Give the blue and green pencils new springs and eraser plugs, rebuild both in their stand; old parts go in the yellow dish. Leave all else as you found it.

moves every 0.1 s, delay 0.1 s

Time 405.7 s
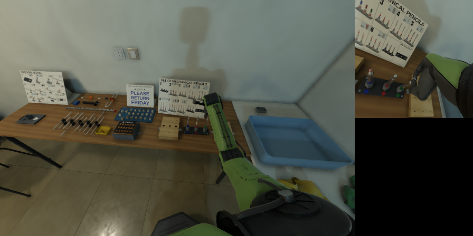C545 R544635392499600496536504593000t518535606i519555608m506544564r490542556e554613303 E483545

R452500511493486502500
R458501510495486501500
R466503508498488501500
R476505505499492501500
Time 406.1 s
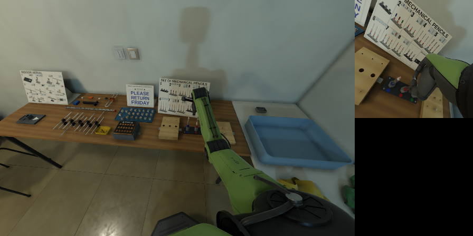C545 R525636396498599487516513598000t518535606i519555608m506544564r490542556e540608310 E483545

R486506503500495500500
R493505502500497500500
hold
hold
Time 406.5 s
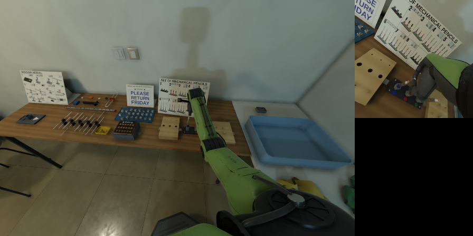C545 R520638397499599486509514599000t518535606i519555608m506544564r490542556e536606311 E483545

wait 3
R498503501500498499500
R497506501500496498500
R498507501500496499500
R499506500
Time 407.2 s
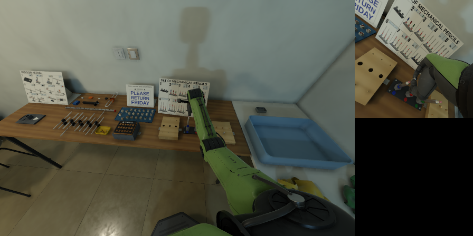C545 R519639398500599486506514599000t518535606i519555608m506544564r490542556e535606311 E483545

R500504500
R500503500
hold
R500502499
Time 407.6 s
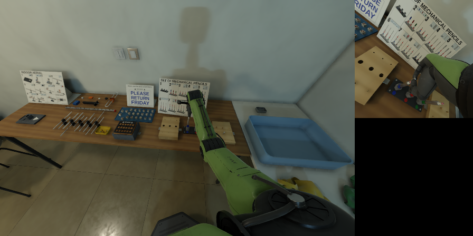C545 R519641398501599486505514599000t518535606i519555608m506544564r490542556e535607311 E483545

R500501499500500500500
R500501499
R500501499
R500502499501500500500
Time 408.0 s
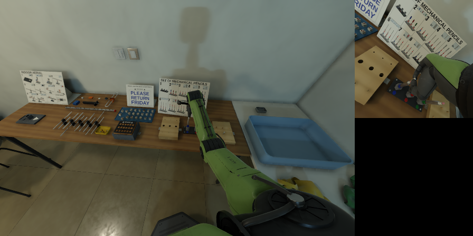C545 R519641398501599486505514599000t518535606i519555608m506544564r490542556e535607311 E483545

R499501499506498500500t500506498i501494497m500501499r500501500
R499500498512496500500
R500500498515495500500
R500501498515495500500
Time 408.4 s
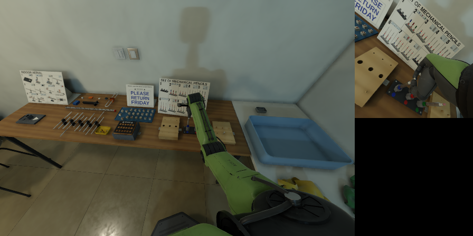C545 R519642397501600494502505600000t517535606i519555608m506545563r490543556e536611307 E483545

R500503499509497500500
R500507499
R500508500
R500508500500500500500t501504498i501496497
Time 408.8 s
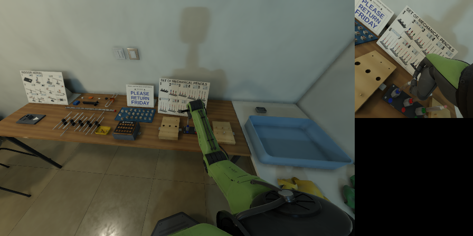C545 R519643397501600509498491600000t517535606i519555608m506545563r490543556e539617301 E483545

R500504500t500501499i500498499
Rt500499500i500501500
Rt500498500i500502500
Rt500496500i500504500
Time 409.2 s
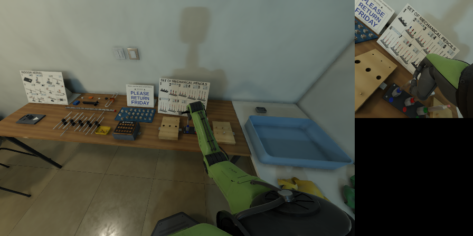C545 R519645397501600509498491600001t517535606i519555608m506545563r490543556e539617300 E483545

Rt500495502i500504500
R500500500t500497500i499505500m500500501r500500501
Rt500501500m500499505r500498505
Rm500498507r500499505
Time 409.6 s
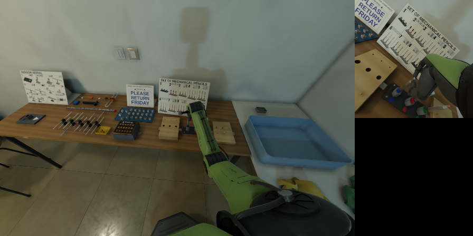C545 R519645397501600509498491600008t517530607i519560608m506545563r490543556e539617300 E483545

Rm500498508r500499505
Rm500500506r500499505
Rm500500504r500499505
Rr500499504
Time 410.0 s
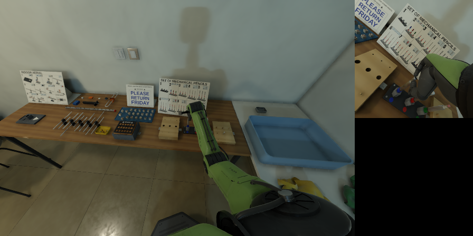C545 R519646397501600509498491600005t517532606i518562608m506543571r490541562e539617300 E483545

Rm500500502
hold
hold
R500496500500501501500
R500492499500502502500
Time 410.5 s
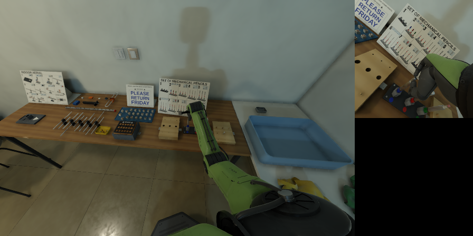C545 R519645397501600508498492600005t517532606i518562608m506543574r490540566e539617300 E483545

R500489499500502501500
R500488499t500504500i500495500
R500491500t500505500
R500495501i501495500
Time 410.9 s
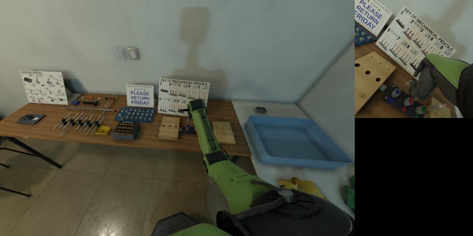C545 R519641397500600509500491600003t517534606i518560608m506543574r490540566e539617301 E483545

Ri501494500
Ri501495500
Rt500501500i500495499
Rt500502500i500497499
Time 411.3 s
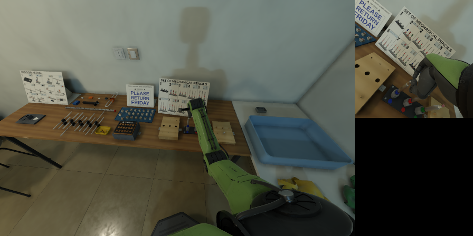C545 R519640397500600508500492600000t517537606i519554608m506543574r490540566e539616301 E483545

Rt500503500
Rt500504500
Rt500504500i500499500
R500504499t500501499i500498499
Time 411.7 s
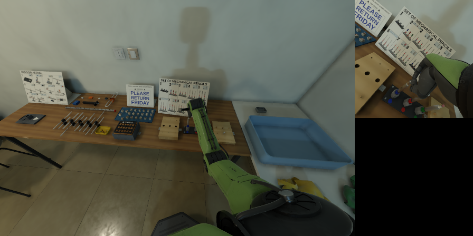C545 R519640397500600508500492600000t517540607i519552608m506543574r490540566e539616301 E483545

R500509499t501502498i501497498m500500497r500500498
R500510500i501496498r500500497
R500507501m500500497
R500508500t501504498i501495498m500500497r500500497
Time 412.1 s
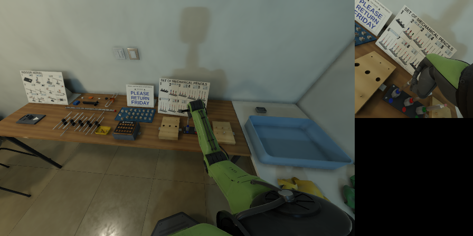C545 R520643398500600509500491600000t518540606i520551607m506544572r490540564e539617301 E483545

R500511500t501508496i501492496m500500497r500500497
R500513499m500500497
R500515499m500500497r500500497
Rt501507497m500500497
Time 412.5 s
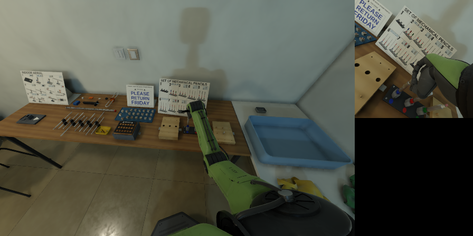C545 R519643398500600510500490600000t518540605i522551606m506544568r490540561e539617302 E483545

Ri499493497m500500497r500501497
Rm500500497
Rr500501498
R501514499498500499500m500501498r500501498
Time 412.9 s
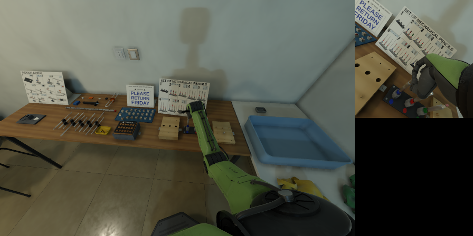C545 R519643398499599510500490599000t518541604i522550606m507544564r490541557e539617301 E483545

hold
Rt501507498r500501499
R501510500t500503500i498498499m500500502r500500502
R501507500t500495502i497506501m500499507r500499505
R501504500t500489503i497513502m500499509r500499507
R502499500i498514502m500500506r500500507
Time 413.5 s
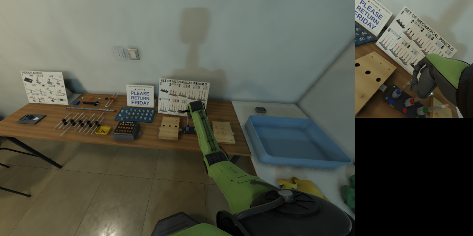C545 R519643398500600510500490600000t517541604i520551606m506544565r490542558e539617301 E483545

R502495500t500489503i497513502m500500505r500499505
R501491499t500492502i499505500r500499503
R500487500t500497500i499500500r500499502
R501488500500501500500t500501500i500498500
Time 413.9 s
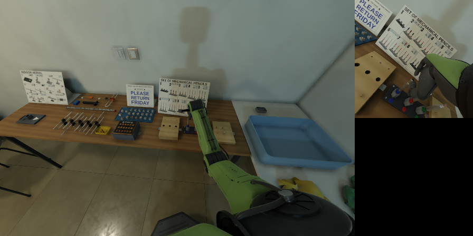C545 R519642397500600508500492600011t517529607i517566608m507543573r490541565e539617301 E483545

R510493498500504500500
R521498496500507500500t500501500
R534500493500510500500
R542500491500513500500
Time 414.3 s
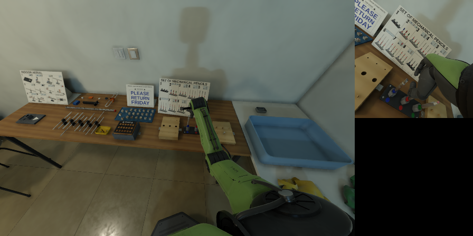C545 R524638396501600508505492600010t517529607i517565608m507543574r490540566e542617301 E483545

R548500490500515500500
R551500490500517500500
R551500490500517500500
R550500490500517500500
